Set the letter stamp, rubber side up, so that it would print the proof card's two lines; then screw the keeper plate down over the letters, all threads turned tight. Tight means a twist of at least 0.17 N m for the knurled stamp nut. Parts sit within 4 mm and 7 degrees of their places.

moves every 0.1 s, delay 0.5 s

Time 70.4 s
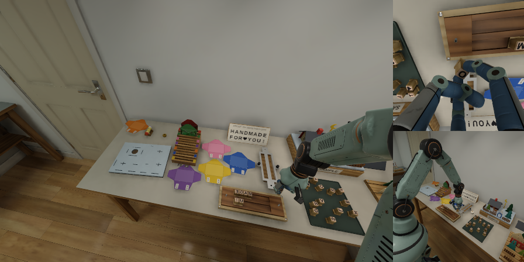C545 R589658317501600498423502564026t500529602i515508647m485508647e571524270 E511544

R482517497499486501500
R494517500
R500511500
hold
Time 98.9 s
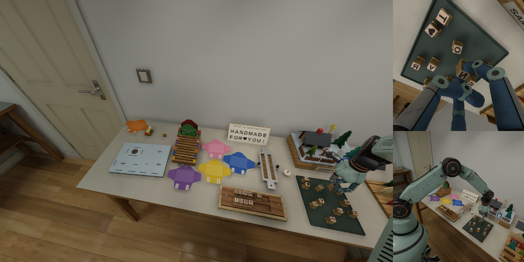C545 R652660326501600500600499509027t500529602i514509647m485509648e601543277 E511544

R459500495499456501500
R458500495499455501500
R459500495499456501500
R459501494499456501500
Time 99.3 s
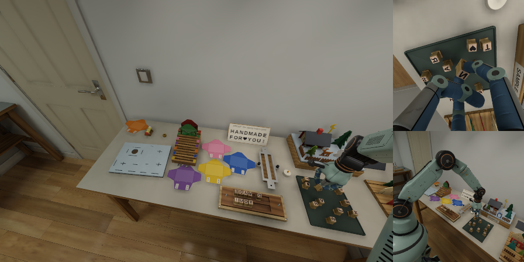C545 R635658323501600499572500569026t500529602i514509647m485509648e592535275 E511544

R459501495499456501500
R460501495499456501500
R461501495499455501500
R463502495499456501500
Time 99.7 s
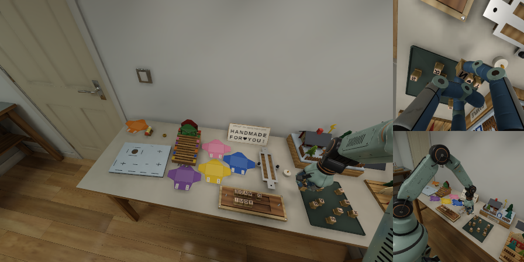C545 R617658321501600499513501599027t500529602i514509647m485510648e583530274 E511544

R467503496499456501500
R470505496499457501500
R479508498499463501500
R488511499499471501500
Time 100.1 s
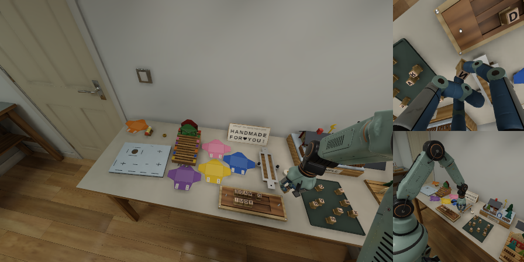C545 R599659319501600498449502586026t500529602i514509647m485510648e574526272 E511544

R495515500500484501500
R498516500500495501500
R500511499
hold
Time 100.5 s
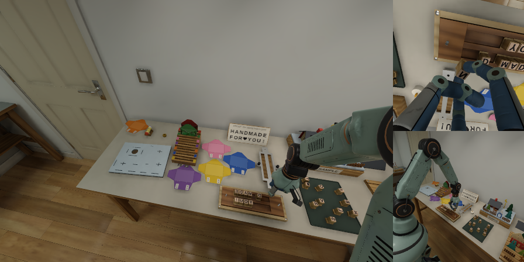C545 R585660317502600498407502538027t500529602i514509647m485510648e569525273 E511544

hold
hold
R498500499501501499500
R496501499502501499500
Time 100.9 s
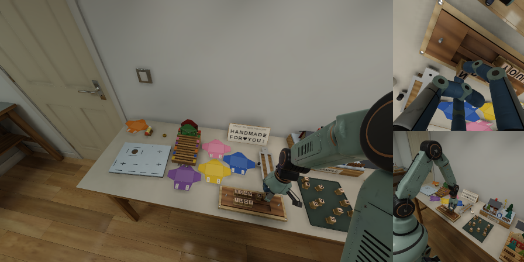C545 R583666317501600497402501518026t500529602i514509647m485510648e570528277 E511544

R496503499
R498504499
R500505500
R500505500
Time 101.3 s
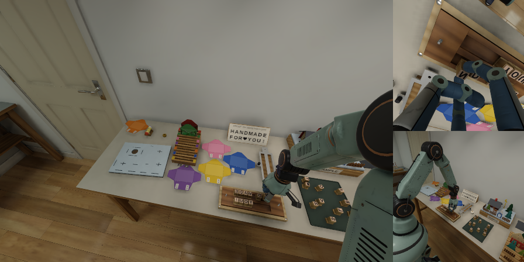C545 R583667317501600498402502519027t500529602i514509647m485510648e570528276 E511544

R497504501
R494503501
R492502501
R491500501
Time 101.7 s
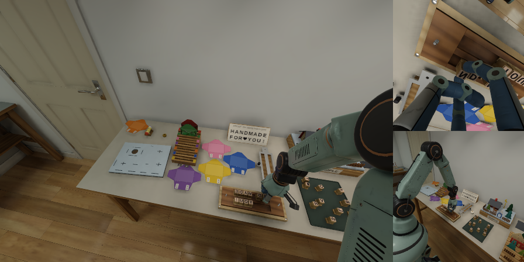C545 R582668316502600499402502519027t500529602i514509647m485510648e569529277 E511544

R491500501
R492500501
R494501501
R496501501
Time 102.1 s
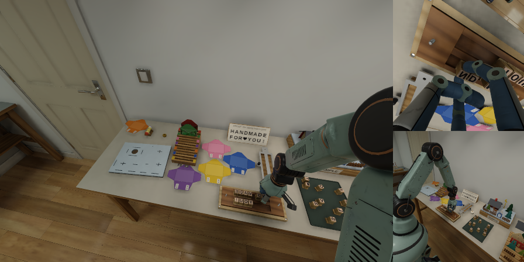C545 R580670317502600499402502519026t500529602i514509647m485510648e568529278 E511544

hold
R499500500
hold
hold
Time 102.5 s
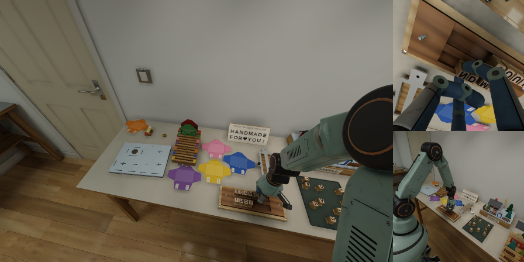C545 R577670317502600499402502519027t500529602i514509647m485509648e567529279 E511544

hold
Ri503501500m497501500
hold
Ri502502500m498502500
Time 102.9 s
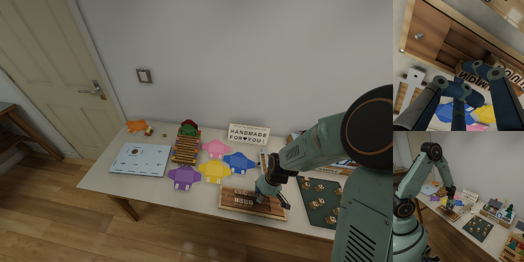C545 R576670317502600499402502519026t500529602i514509647m485509648e567529279 E511544

Ri503502500m497502500
hold
Rm498501499
Ri501500499m499500499
hold
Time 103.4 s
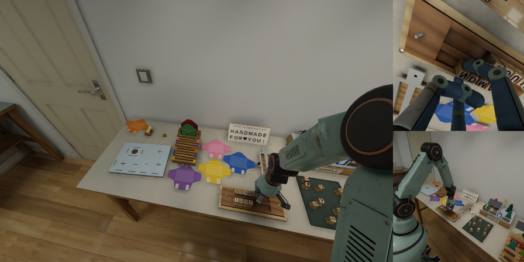C545 R576670317502600499402502519030t500529602i517510647m482510648e567530279 E511544

hold
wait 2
R501489500500504500500
R506478501500510500500
R522478505501522500500
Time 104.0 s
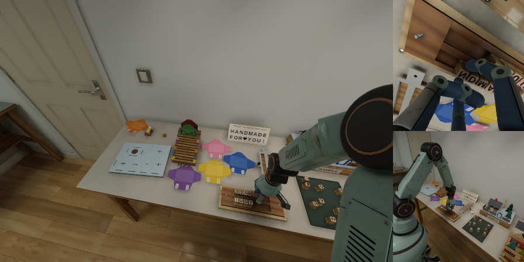C545 R576670317502600499402502519033t500529602i519511646m480512647e567530279 E511544

R540485509501535500500
R554492512500543500500
R561497514500545500500
R563499514501544500500
R563500514501544500500
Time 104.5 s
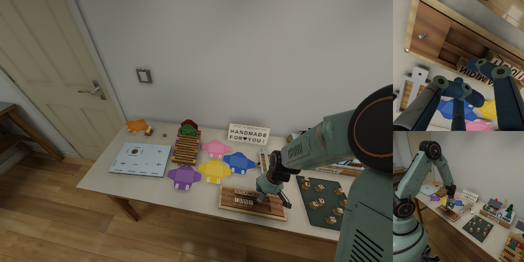C545 R578664318502600499404502530033t500529602i519512646m480512647e568526274 E511544

R563501513501544500500
R561503513501544499500
R553507512501541499500
R541511509501535500500
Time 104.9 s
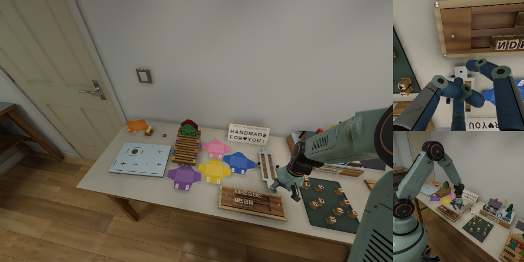C545 R602661323501600499441501581033t500529602i519512646m480512647e579530276 E511544

R525514506500524500500
R510515503500514499500
R502510501501506499500
hold
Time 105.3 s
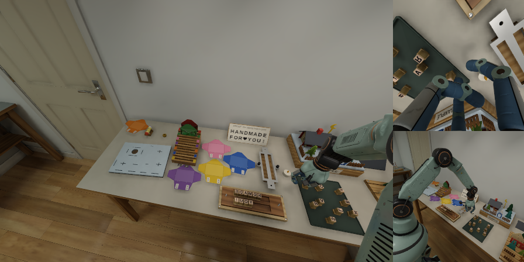C545 R628662329500600500502500600033t500529602i519512646m480512647e592539279 E511544

hold
R500500500500500500500
hold
R500505501
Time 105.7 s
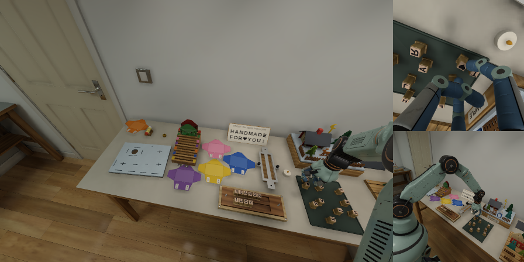C545 R637668331500600500534500594033t500529602i519512646m480512647e597545282 E511544

R500509501
R500511500500501500500
R500510500
R500507500
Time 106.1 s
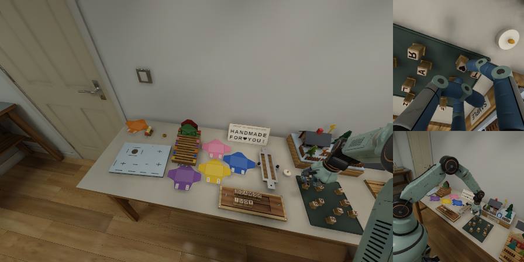C545 R637668331500600500535500594033t500529602i519512646m480512647e597545282 E511544

R500504500
hold
hold
hold
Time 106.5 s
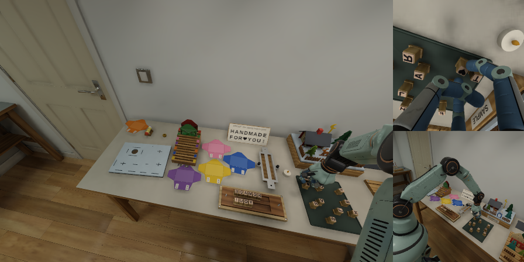C545 R638673331500600500535500594033t500529602i519512646m480512647e598548283 E511544

Ri498498501m503498501
hold
hold
Ri497498500m504498499
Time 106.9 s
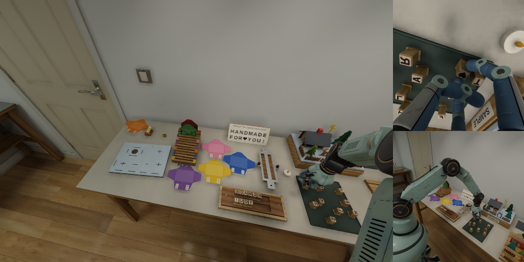C545 R638674331500600500535500594033t500529602i519512646m480512647e598549284 E511544

Ri496498500m504498499
Ri496498499
Ri495498499m504498499
Ri494498498m506497498
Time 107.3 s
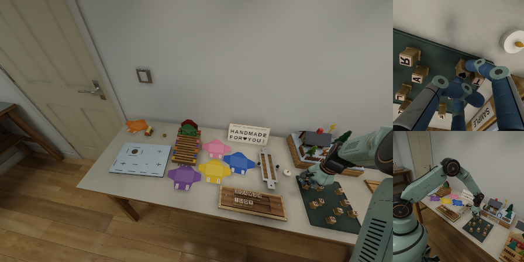C545 R638674331500600500535500594030t500529602i518510647m482510648e598549284 E511544

Ri493498497
Rm507498497
Ri493499497m507500497
Ri493500497m508501497
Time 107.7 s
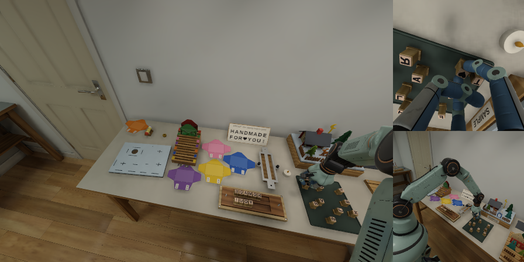C545 R638674331500600500535500594027t500529602i516508647m484509648e598549284 E511544

R500498500
R500487500
R497474499500497500500
R485467495500485500500
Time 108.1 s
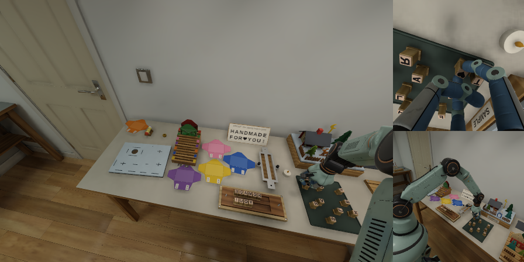C545 R638674331500600500535500594025t500529602i515507647m485507647e598549284 E511544

R471467490499471499500
R455477485499462499500
R444489482499458500500
R439496480498458501500
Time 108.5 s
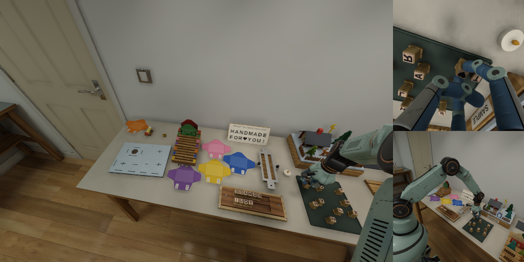C545 R637668331500600500534500594026t500529602i515508647m485508647e596545282 E511544

R439499480498459501500
R439500480499459501500
R439500479499459501500
R439502479499458501500
